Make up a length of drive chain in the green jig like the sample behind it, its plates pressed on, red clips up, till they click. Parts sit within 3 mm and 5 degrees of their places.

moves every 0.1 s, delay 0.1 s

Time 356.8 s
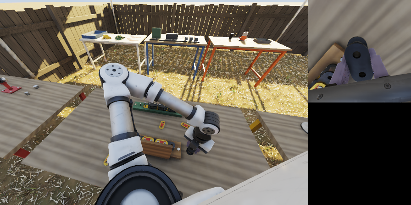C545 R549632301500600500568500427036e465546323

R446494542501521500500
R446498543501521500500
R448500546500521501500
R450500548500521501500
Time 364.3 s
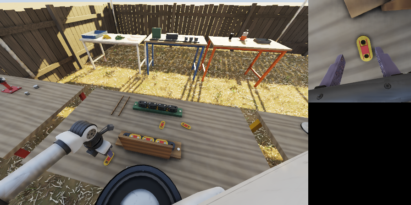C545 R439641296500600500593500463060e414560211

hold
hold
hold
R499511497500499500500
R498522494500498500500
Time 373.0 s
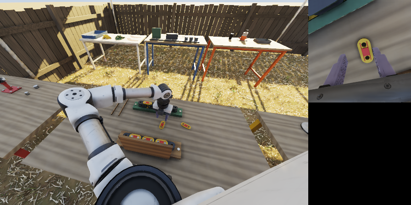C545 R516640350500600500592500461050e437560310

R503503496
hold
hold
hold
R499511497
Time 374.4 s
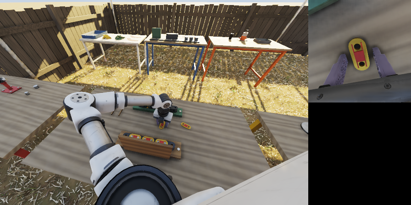C545 R516652346500600500593500463050e437566311

hold
hold
hold
hold
hold
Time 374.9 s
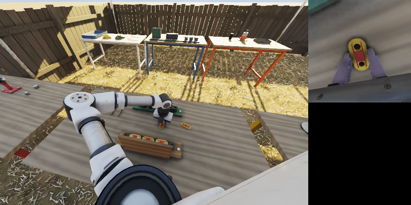C545 R516652345500600500593500463030e437566311

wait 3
R499489502500501500500
R497479505500503500500
R494475509500509500500
R491479512500517500500
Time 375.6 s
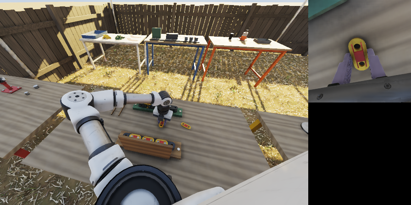C545 R515646347500600500592500460030e436564310

R489482514500525500500
R489485515500531501500
R489486515501533501500
R490488515501534500500
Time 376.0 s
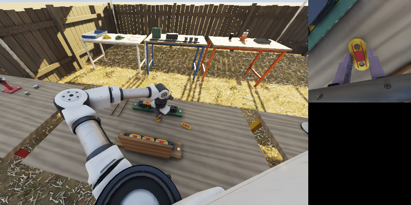C545 R511640353500600500572500430030e435561308

R489489515500534500500
R489490515500535500500
R490490515500535500500
R489491515501534501500
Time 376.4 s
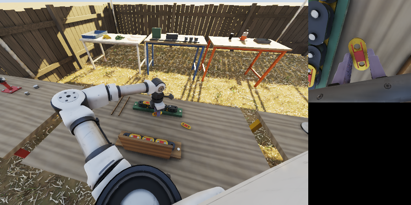C545 R507635359500600500531500405030e434560307

R489491515501532501500
R489492516500529500500
R490493514500522500500
R492494511500515500500
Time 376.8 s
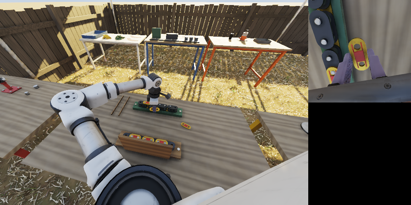C545 R502632365500600500489500401030e434561307

R495496506501508500500
hold
R500500501
hold
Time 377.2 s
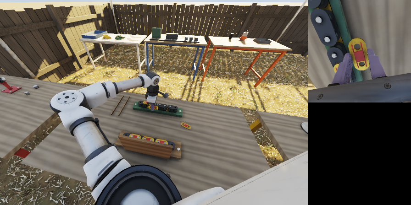C545 R501630367500600500479501402030e434561307

hold
R507500510
R513500521
R517501529
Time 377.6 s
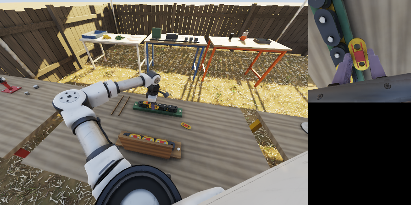C545 R503630370500600500479501402030e435561308

R517502529
R512505521
R507507512
R502509505500500500500
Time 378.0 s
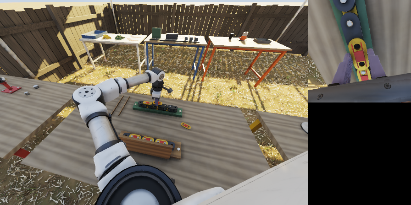C545 R508632380500600500479500402030e444563316

R501509502
R500510500
R500509500
R500507500
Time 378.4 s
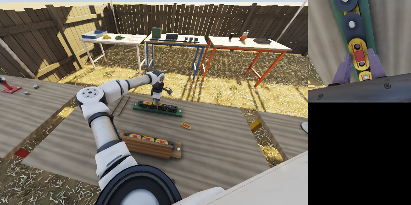C545 R509636380500600500479500402030e445565317

hold
hold
R500502500500500500510
hold
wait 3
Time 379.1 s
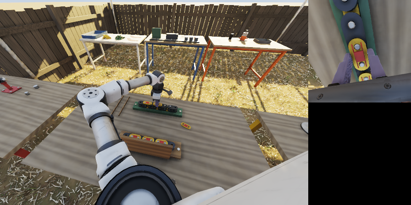C545 R509637380500600500479500402033e445566318

hold
hold
hold
R503490498
R507481495500501500510
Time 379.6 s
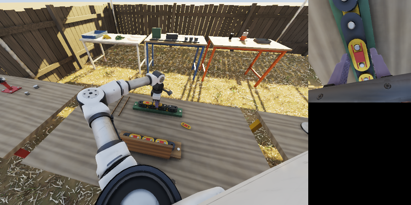C545 R509637380500600500479500402040e445566317

R519479486500504500500
R531485477500507500500
R542491468500510500500
R548495464500512500500
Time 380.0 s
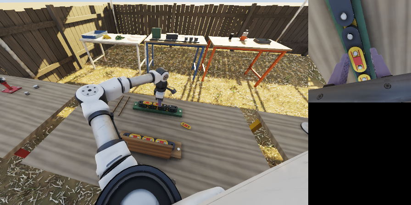C545 R516630375500600500474500403047e446562318

R552501461500514500500
R552507461500514500500
R550515462500513500500
R548520464499512500500
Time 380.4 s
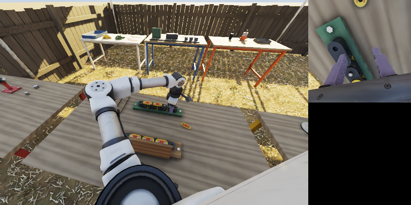C545 R535630360500600500457500410050e454561322

R546522466499511500500e530515516
R541520469500509500500
R531516477
R521510484500502499500
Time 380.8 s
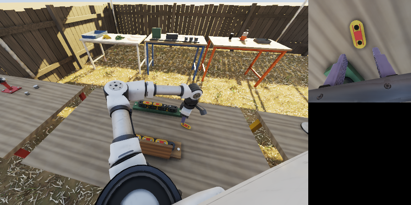C545 R554638346499600500444500417050e466565328

R510505492
hold
R500500500
hold
hold
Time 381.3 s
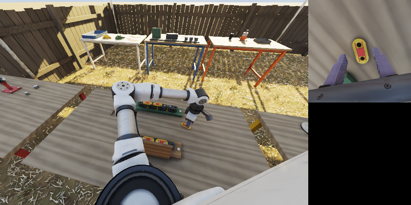C545 R559641342500600500442500418050e471567330

R496512504
R493523506
R492528506
R495524504
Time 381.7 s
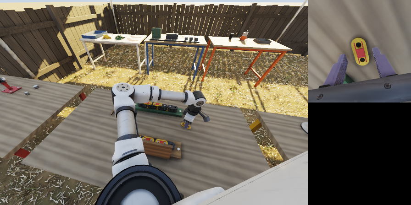C545 R558647343500600500442500418050e470569330

R497514503
hold
R500500500
hold
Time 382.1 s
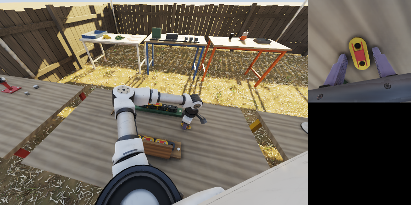C545 R557652344500600500442500418050e469572330

hold
R500500500500500500470
hold
hold
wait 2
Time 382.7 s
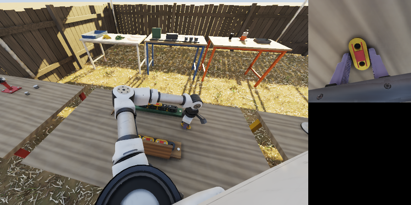C545 R557652344500600500442500418031e469572330

hold
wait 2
R499488502
R496474507500499500500
R488461519500496500500
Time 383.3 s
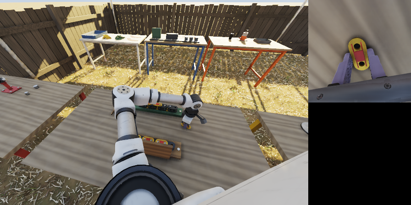C545 R556651344500600500442500418030e469572330

R480457531500492501500
R474458541500489501500
R472464545500487500500
R468477551500485500500
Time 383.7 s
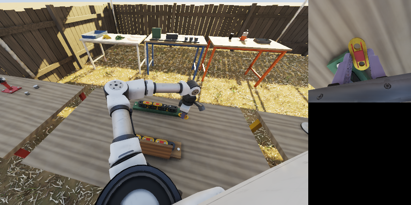C545 R550634355500600500450500413030e465563328

R465491556500484500500
R465501557500484500500
R467505553501486500500
R475505540501491500500
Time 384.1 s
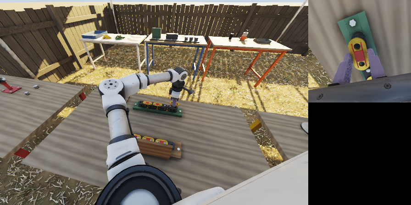C545 R536629377500600499470499405030e462562326

R482505528
R491503514
hold
hold
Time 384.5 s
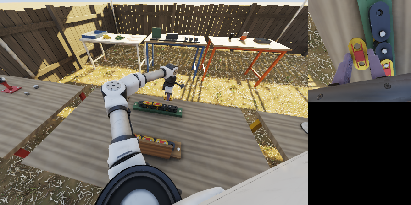C545 R528630390500600500478500402030e463564327

R501500500500499500500
hold
R500500500
R499500494
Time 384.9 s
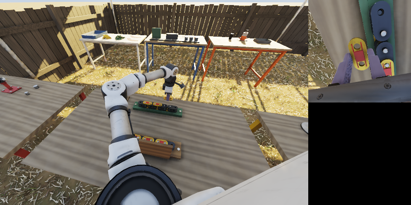C545 R528631390500600500479500402030e463564327

R498499483
R498500475
R497501470
R497503474
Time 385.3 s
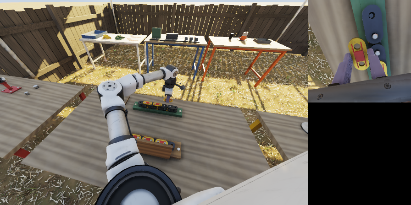C545 R528630384500600500479500402030e459563325

R498506483
R500508492
R500509497
R500509500
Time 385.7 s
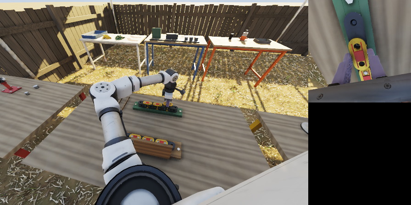C545 R527633377500600500479500402030e455563323

R500510500
R500509500
hold
hold
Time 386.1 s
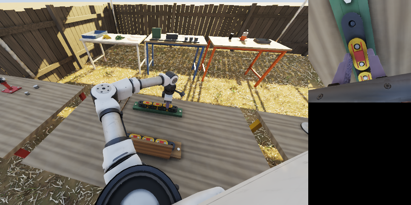C545 R527636376500600500479500402030e455565323

hold
R500501500500500500510
hold
hold
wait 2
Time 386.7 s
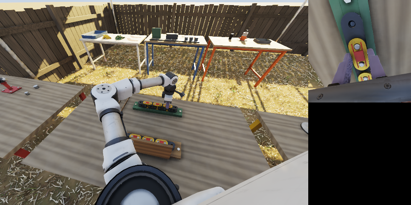C545 R527637376500600500479500402037e455565323

hold
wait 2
R500495500
R500491500
R501490500
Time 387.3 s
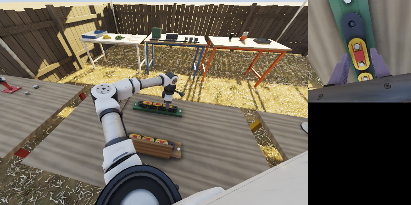C545 R527636376500600500479500402040e455565323

R501492501
hold
hold
hold
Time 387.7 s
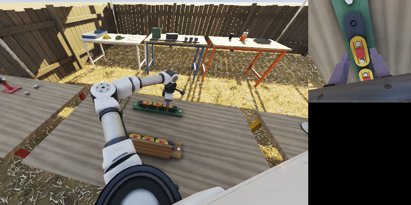C545 R527633377500600500479500402040e455564323

R500500500500500500460
hold
hold
hold
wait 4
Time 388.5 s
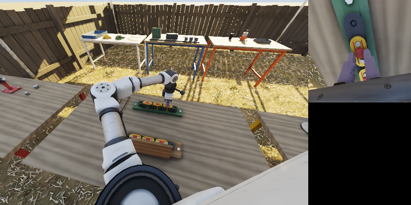C545 R527633377500600500479500402010e455564323

hold
hold
R500502500
R500505500
R500509500
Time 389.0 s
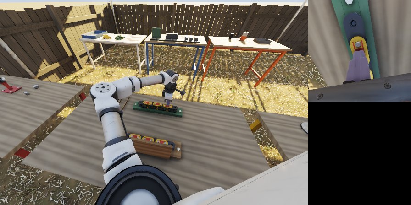C545 R527634377500600500479500402000e455564323

R500512500
R500513500
R500517500
R500519500
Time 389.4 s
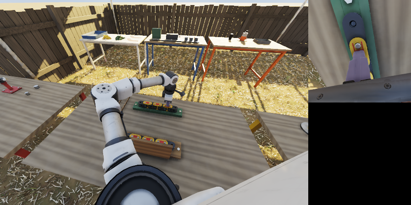C545 R527636377500600501479501402000e455565324

hold
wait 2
R500506500
R497495500
R482490503
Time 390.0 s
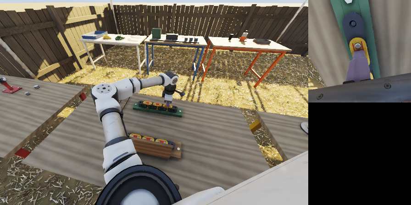C545 R527636377500600501479501402000e455565324

R465487507
R455494509
R456502510
R472509506
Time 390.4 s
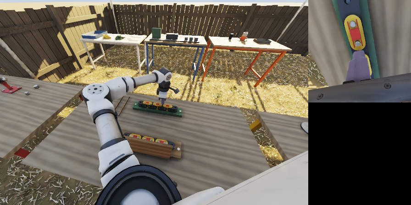C545 R516632379500600500479500402000e448563320

R489510502
R499511500
R500512501
R500515501
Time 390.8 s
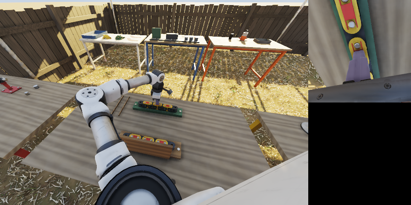C545 R508635380500600500479500402000e445565317

R500519500
R500519501
hold
hold
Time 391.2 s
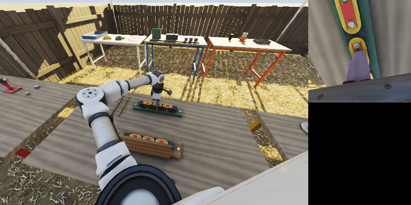C545 R509636381500600501479501402000e445566318

R500506501
R497495501
R482490505
R466487507
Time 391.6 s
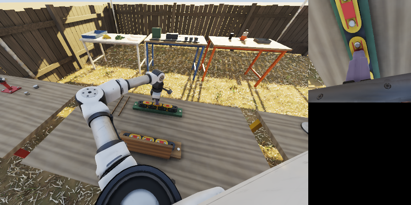C545 R508634380500600500479500402000e445564317

R455493509
R457502509
R472509506
R489510502
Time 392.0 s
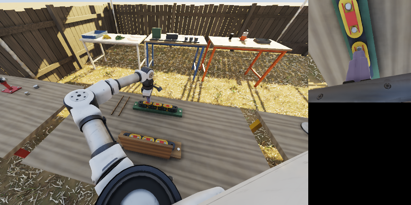C545 R491633384501600500479500402000e439564312

R499511500
R500513500
R501515500
R501519500
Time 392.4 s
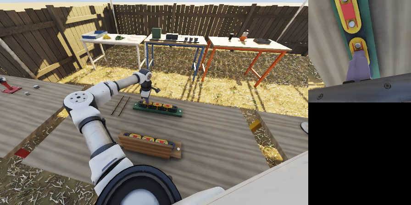C545 R490636385500600500479500402000e437566312

R500519501
hold
hold
R500508500
R501495500499500500540
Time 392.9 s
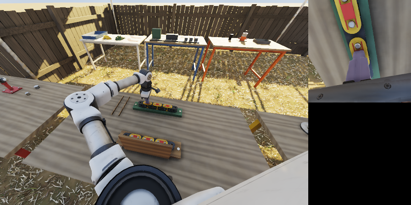C545 R490636385500600501479501402000e438566313

R503477499500500500540
R509458497500500500540
R523454494500500500540
R539461492500500500540
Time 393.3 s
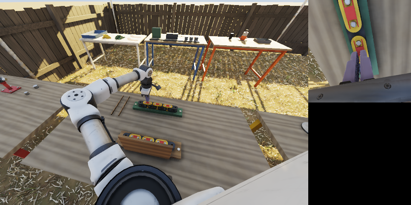C545 R491627384500600500479500402012e438561311

R549466490500500500540
R553466489500500500540
R552467489500500500535
R548471490
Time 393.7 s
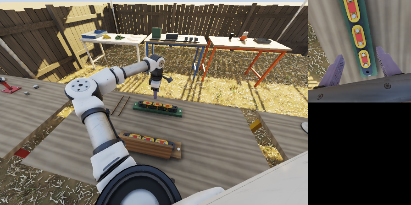C545 R509612380500600500479500402070e446553315

R537478492
R524485494
R512492497
hold
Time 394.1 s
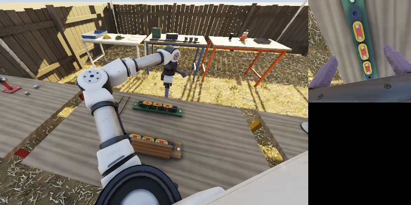C545 R524602377500600500479500402090e455547319

hold
hold
hold
hold
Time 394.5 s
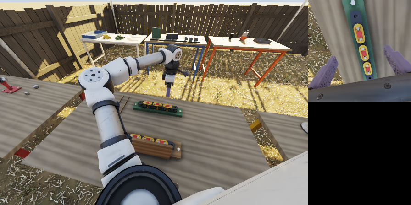C545 R525602377500600500479500402090e456547319

hold
hold
hold
hold
